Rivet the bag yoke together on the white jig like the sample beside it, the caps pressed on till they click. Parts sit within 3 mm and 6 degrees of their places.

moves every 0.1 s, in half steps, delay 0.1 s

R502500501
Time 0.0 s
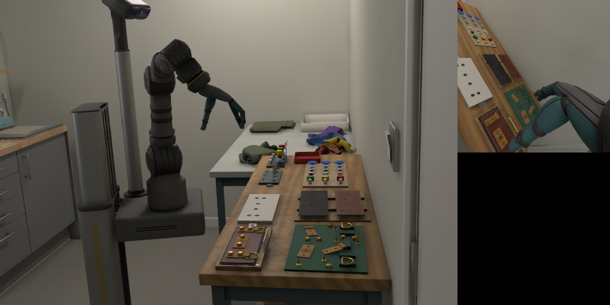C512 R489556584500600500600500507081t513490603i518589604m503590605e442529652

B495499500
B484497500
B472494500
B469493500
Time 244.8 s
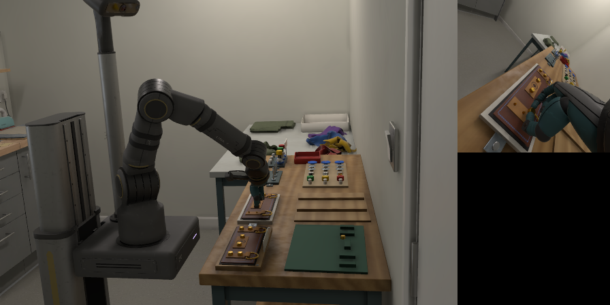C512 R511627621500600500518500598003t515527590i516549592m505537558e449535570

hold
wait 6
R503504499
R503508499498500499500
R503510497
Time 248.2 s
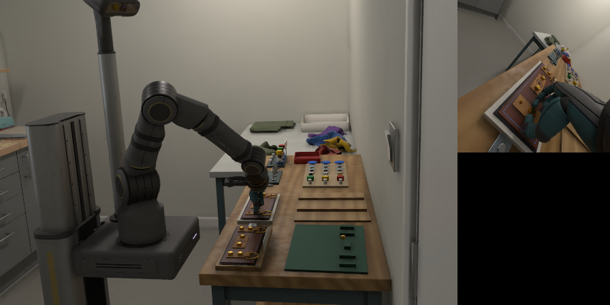C512 R511630621500600500519500598009t515524590i516554592m505537559e452537568

hold
Rm500500502
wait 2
R500492500
R500486500
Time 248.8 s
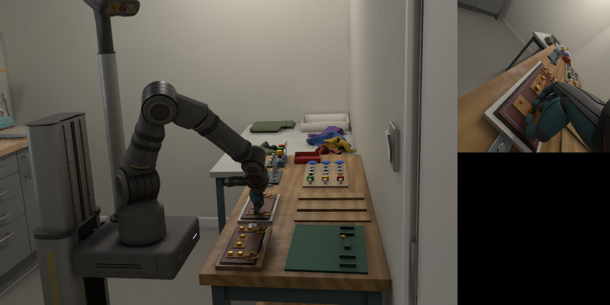C512 R511630621500600500518500598009t515524590i515555592m505536562e452537568

R502482501
R502482501502500501500
R503486499
hold
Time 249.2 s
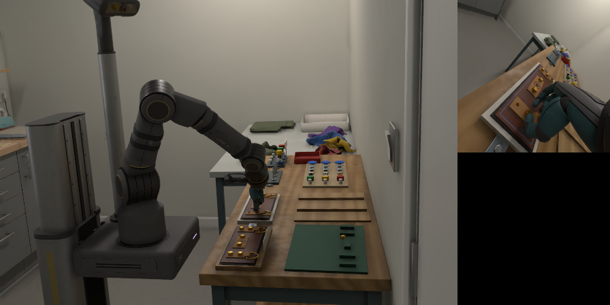C512 R511627622500600500519500598009t515524590i515555592m505536562e450536569

R501496498
Rt500502500i500497500
Rt500504500i500495500
Rt500504500i501495500
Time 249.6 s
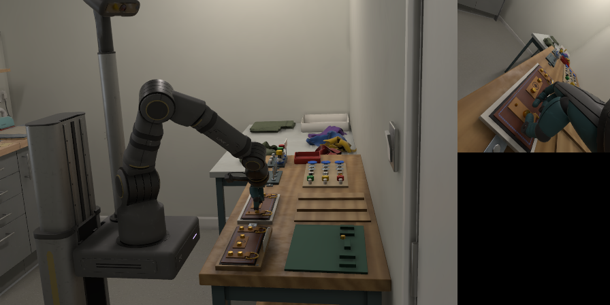C512 R511627622500600500518500598006t515526590i515553592m505536562e450536569

Ri501495500
Ri501495500
Rt500501500i500495500
Rt500503500i501495499
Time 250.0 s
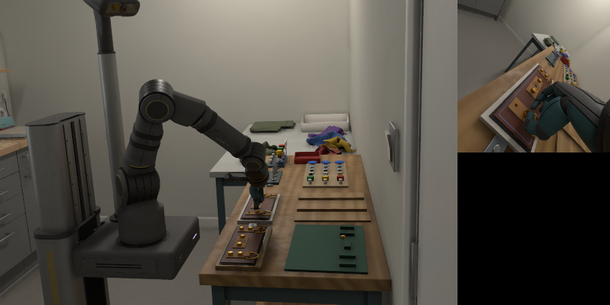C512 R511627622500600500518500598000t515529590i516547592m505536562e450536569

Rt500504500i501496499
Rt500504500i500497499
Rt500504500
Rt500504500
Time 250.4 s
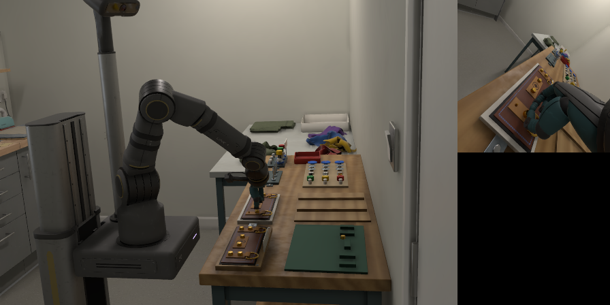C512 R511627622500600500518500598000t515533591i516543591m505537562e450536569

R501506498t500500499
R501512498t500502498i500497498m500500499
R500518500m500500498
R500518500m500500497
R500520500i500498499
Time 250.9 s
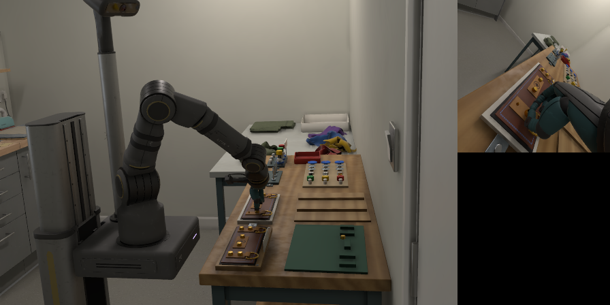C512 R511629622500600500518500598000t515533590i516542590m506537561e451536569

R499524497t502513493i502488493m500500498
R501526498t505523484i505480483m500500498
R499528497t507529476i507475476m500500497
R499528497t506528476
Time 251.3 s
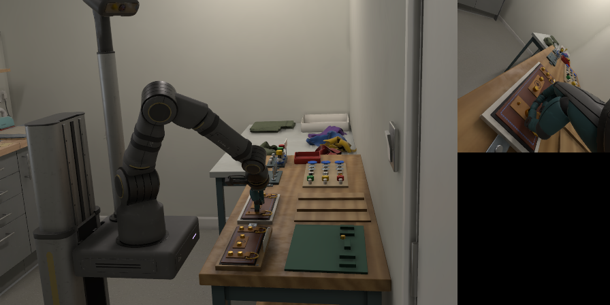C512 R511629622500600501519499598000t515534588i517542589m506537558e452537568

Rm500500497
hold
R504502500m500500498
Rt506527477m500501498
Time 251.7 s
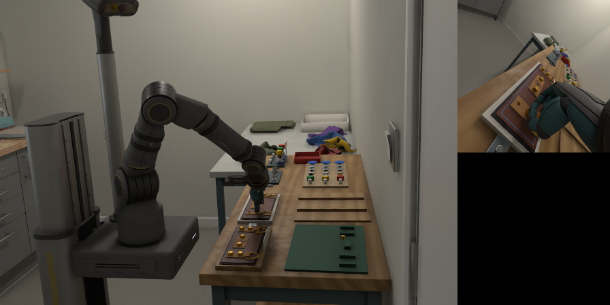C512 R511629622500600501519499598000t515535588i516543589m506537554e452537568

R504502500500500500500
Rt507527475i507475474
hold
R502504501i507474473
R500502500
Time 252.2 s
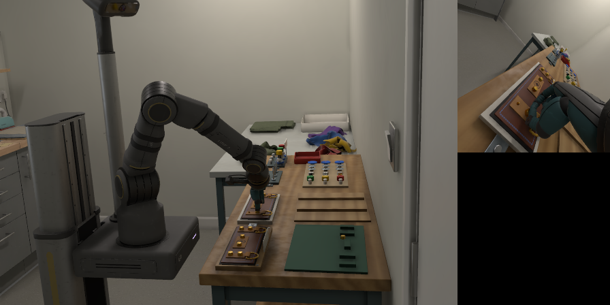C512 R511629622500600501518499598000t514536589i516543590m506538553e452537568

R500500500t506526474i507475473
R499498497t506525474i507476473
Rt506524476i507476475
R501496498t504515487i504486487m500499503
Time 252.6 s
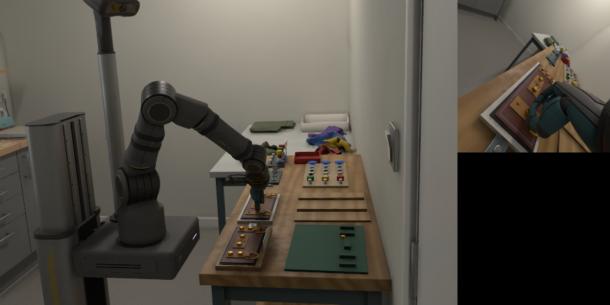C512 R511629622500600501518499598000t514536589i516543591m506538553e451537568

R504488495t501497498i500503498m500500505
R512472488t500487502i498513501m500499508
R524462476500504500500
R535464466500510500500t500491502
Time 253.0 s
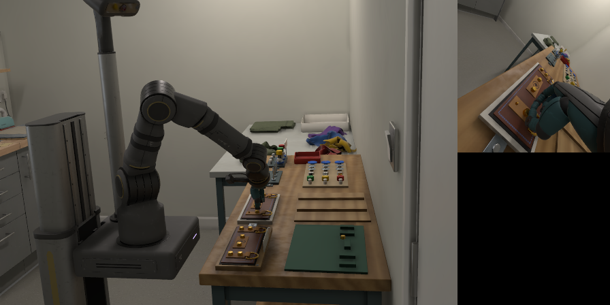C512 R512626621500600501519499598001t515529590i515550590m506537559e450536569

R542472460500520500500m500500502
R540484461500532500500
R535492466500542500500
R533496467500546500500
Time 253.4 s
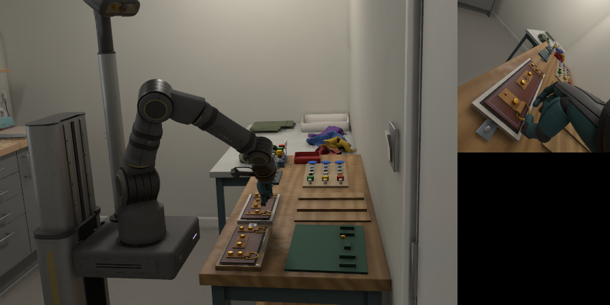C512 R517622616500600501527499596009t515524591i514556592m506536562e449535569

R536496464500548500500
R544498456500548500500
R551498451500548500500
R554500448500548500500
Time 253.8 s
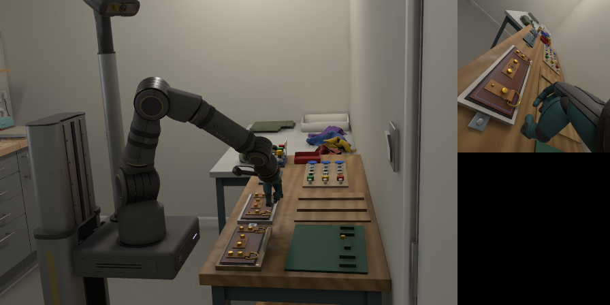C512 R524622609500600501553500585010t515524591i514556592m506536562e448534572

R557500447500548500500
R556500444498548499500
R558498445498548499500
R556498444498550499500
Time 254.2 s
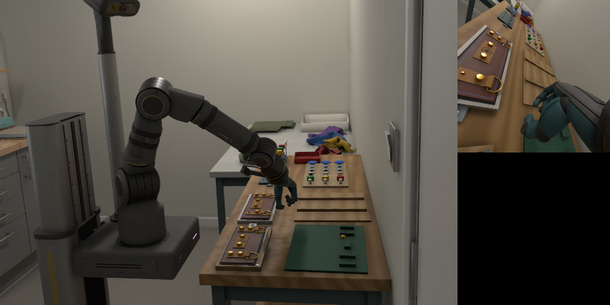C512 R532622602500600501571500570010t515524591i514556592m506536562e449534572

R558498445501550498500
R556498444501548498500
R558498445501548498500
R558498445498548499500
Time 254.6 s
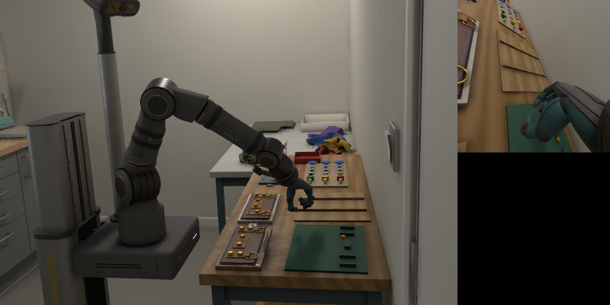C512 R542622592500600501589500546010t515524591i514556592m506536562e453535574

R558500445498548499500
R555500446498548499500
R551500451500548500500
R544500456500548500500
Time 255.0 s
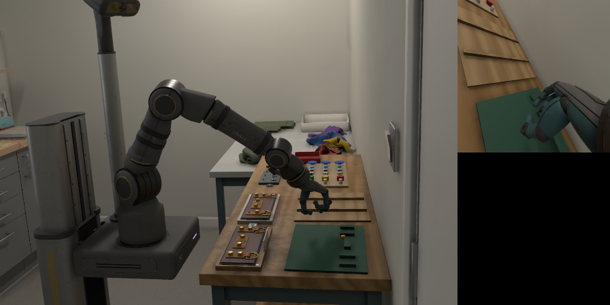C512 R551622584500600500598500521010t515524591i514556592m506536562e458537578

R536502464500550500500
R531502470498550499500
R531504470498546499500
R540510461498534499500
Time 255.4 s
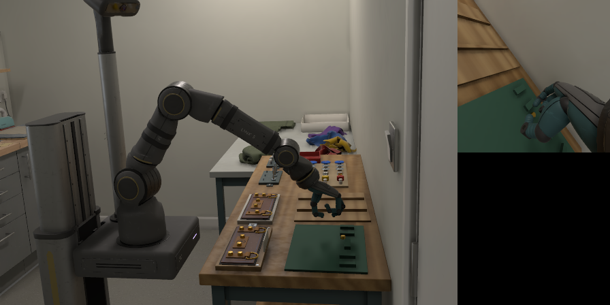C512 R556622579499600500600501497010t515524591i514556592m506536562e462538583

R544520456500522500500
R540530461
R527534475
R513524486
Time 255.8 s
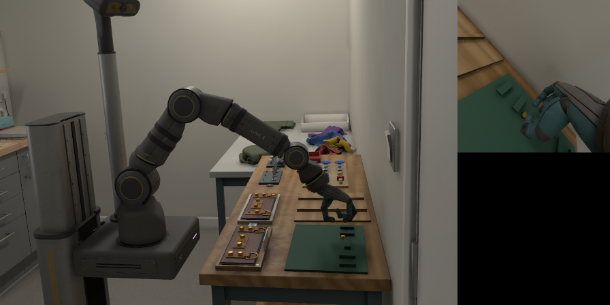C512 R563625573499600500598501482010t515524591i514556592m506536562e468541586

hold
hold
hold
R499512497
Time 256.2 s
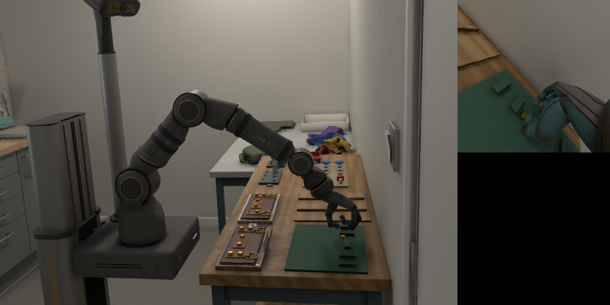C512 R564628571499600500598501481010t515524591i514556592m506536562e470543585

R499522497499500497500
R499532497
R499532497
R499528497
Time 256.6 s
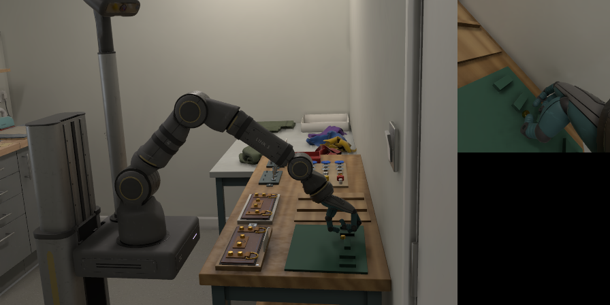C512 R564631571500600500598500481010t515524591i514556592m506536562e471544585

R499520497
hold
R500506500
R500502500
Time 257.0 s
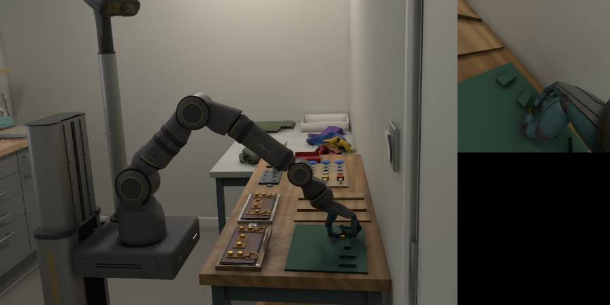C512 R564634571500600500598499481010t515524591i514556592m506536562e473545584

Rt500503500i500497500
Rt500505500i501495500
hold
Ri501495500
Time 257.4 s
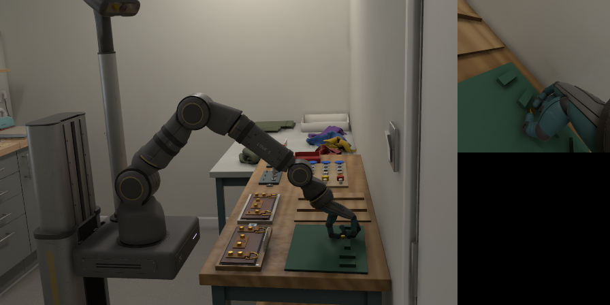C512 R564635571500600500598499481004t515527591i515552592m506536562e473545584

Ri500495500
Rt500498499i500499499
Rt500499498i500499498m500500498
Rt500502498i500498499m500500497
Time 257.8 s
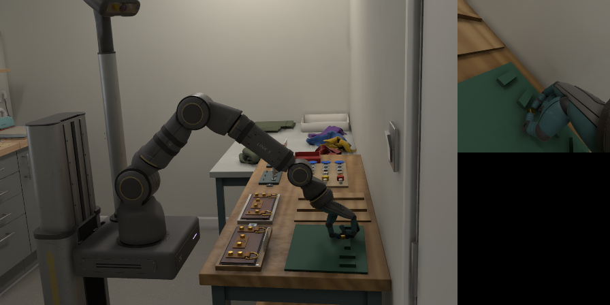C512 R564634571500600500598499481004t515526590i515550591m506536562e473545584

Rt500503499
Rm500500497
hold
Ri500497499m500500498
hold
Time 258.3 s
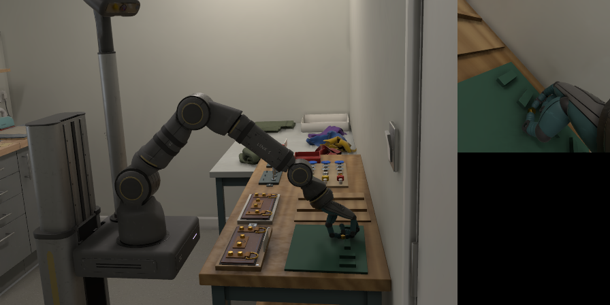C512 R564635571500600500598499481003t515527590i515549592m506536558e473545584

hold
R501496498
R498484499
R495466502
R483448512502500501500
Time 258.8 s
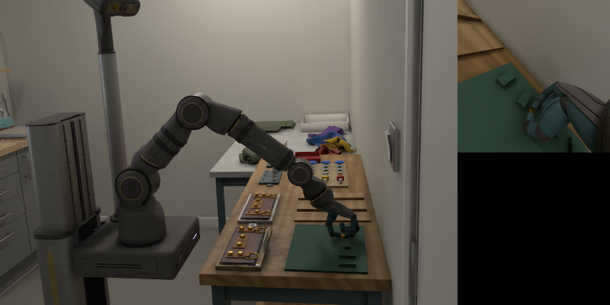C512 R564633571500600500598499481003t515527590i515549592m506536557e472545584

R468436527501504503500
R450440543504512506500
R438452555504524511500
R425470565507534514500
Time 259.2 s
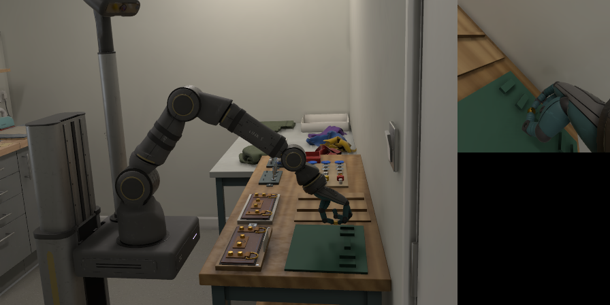C512 R558624577498600501597502477003t515527590i515549592m506536557e464538590

R413484575508540517500
R401494583507544519500
R394498588507544519500
R391500591504542515500
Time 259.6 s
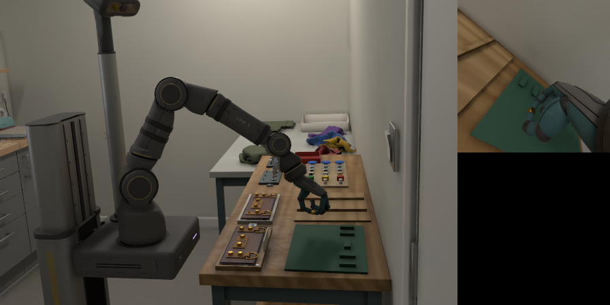C512 R543622589490599506589512456003t515527590i515549592m506536557e455533598

R390500593499542506500
R387500594494542499500
R387500594490542493500
R392500589488542488500
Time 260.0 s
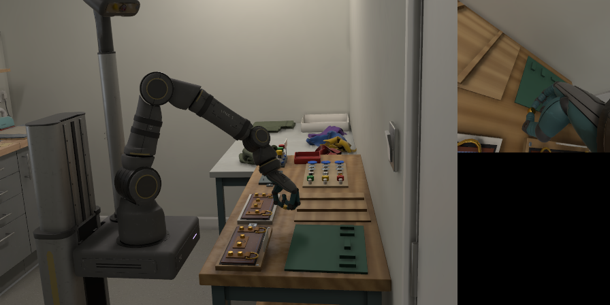C512 R525622604490599507576512437003t515527590i515549592m506536557e443530600

R398502584486544487500
R411506576488540488500
R422512566489532491500
R439520553493522492500
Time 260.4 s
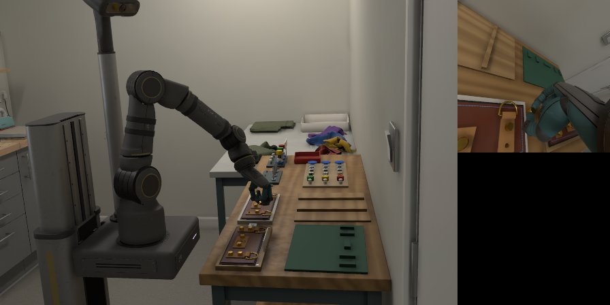C512 R510622617498600502561502421003t515527590i515549592m506536557e439529601

R455528537
R472528523498506499500
hold
hold
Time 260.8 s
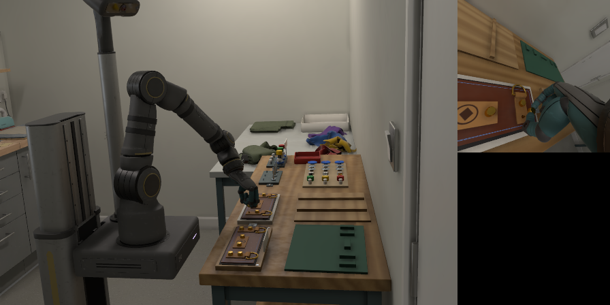C512 R504626622500600499557499418003t515527590i515549592m506536557e440530604

hold
R501500498502500501500
hold
hold
R499504497
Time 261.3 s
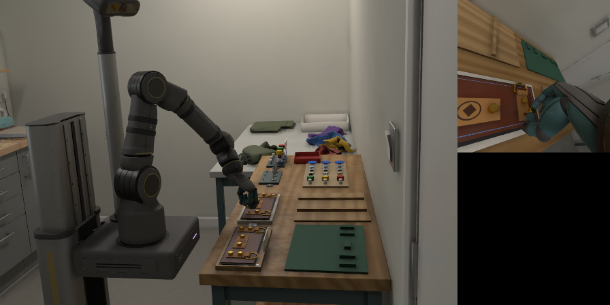C512 R504627622500600500557500417003t515527590i515549592m506536557e440530604

R499510497
R498512499
R500512500
R500510500
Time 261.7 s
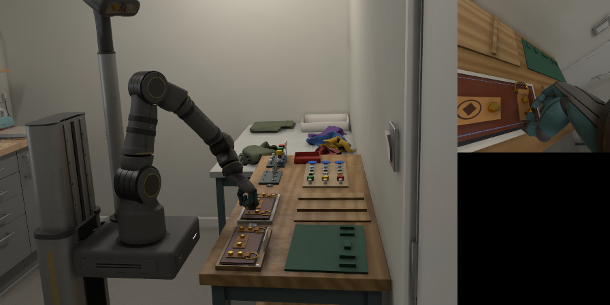C512 R504628622500600500556500417003t515527590i515549592m506536557e440530605

R501508498
hold
R502502495
hold
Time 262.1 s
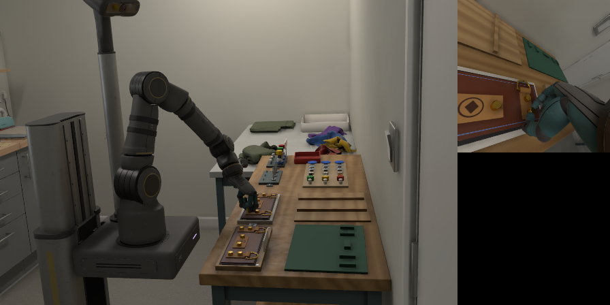C512 R504629622500600500557500418003t515527590i515549592m506536557e441530606

R502502495
hold
R501502498
R500502500
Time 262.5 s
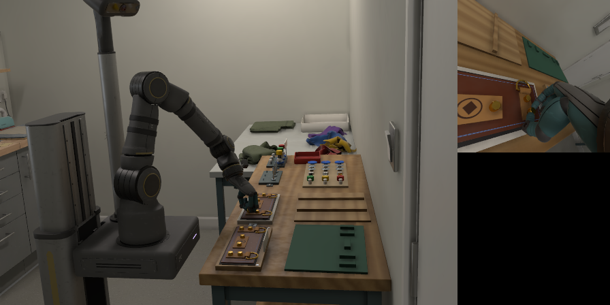C512 R504630621500600500557500417003t515527590i515549592m506536557e441530606

R500502500
R500502500
hold
hold
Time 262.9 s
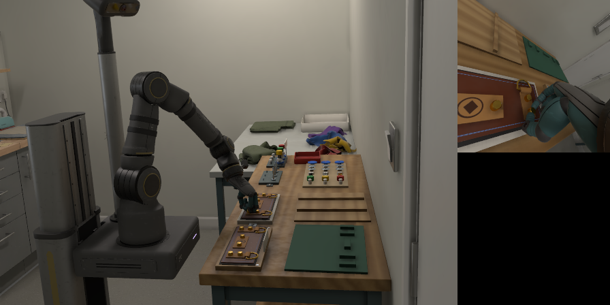C512 R504630622500600500556500417003t515527590i515549592m506536557e441530606

hold
Rt500501500i500499499
Rt500499500i500499500
Ri500501500
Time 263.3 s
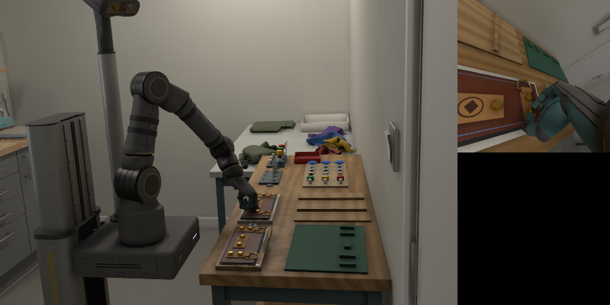C512 R504630622500600500557500418003t515527590i515549592m506536557e441530606

Rt500498500i500502500
Rt500498500i500503500
Rt500497500i500503500
Rt500499500i499504500m500500502
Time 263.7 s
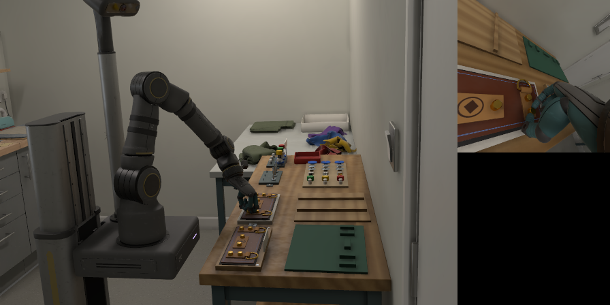C512 R504630622500600500557500418007t514525590i515551592m506536557e441530606

Rm500500503
Rm500500504
hold
hold
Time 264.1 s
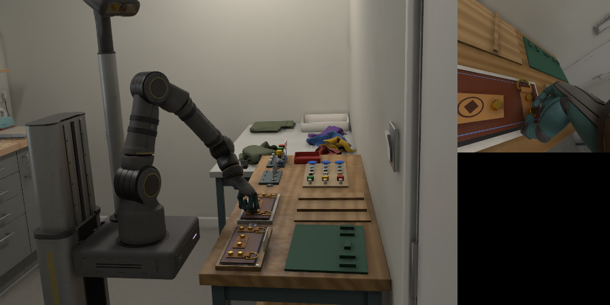C512 R504630622500600500557500418009t514524590i514555592m506536561e441530606

R501494498m499500501
R501488498
R501482498
R501480498
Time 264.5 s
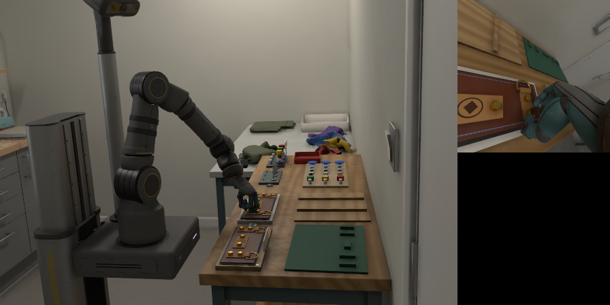C512 R504629622500600500557500418009t514524590i514555592m505536562e440530605

hold
hold
hold
R501498498t500503500i500497500
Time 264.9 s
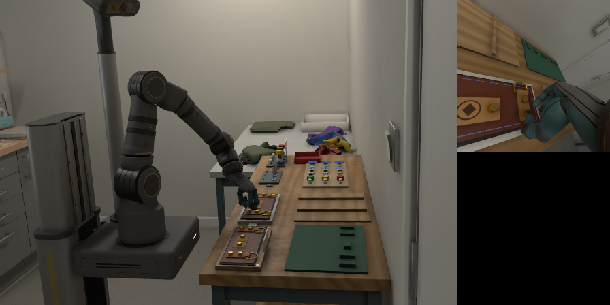C512 R504627622500600500557500418009t514524590i514555592m505536562e440530604

Rt500505500i500495500
Ri501495500
Ri501494499
Ri501494499
Rt500501500i500495500
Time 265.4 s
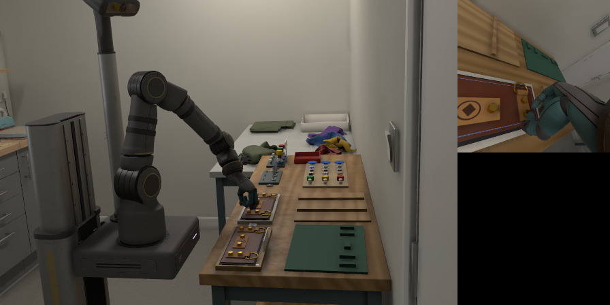C512 R504627622500600500557500418001t514529590i515549592m505536562e440530604

Rt500502500i500495500
Rt500503500
Rt500504500
Rt500504500i500498500
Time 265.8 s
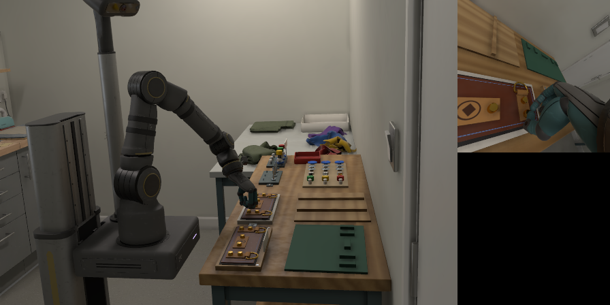C512 R504627622500600500557500418000t514531590i516544592m505536562e440530604

R501500498t500504500
R501506498t500504500
R501512498t501507496i502492495
R501518498t501504497i501494496m501500497
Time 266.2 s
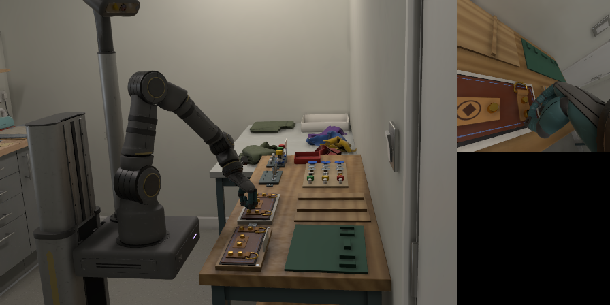C512 R504628622500600500557500417000t514535591i516543592m505536562e440530604

R501520498t501501499i501497498
R499522497m500500497
R499524497t502513493i503487492m500500498
R501526498t504523482i505479481m500500498
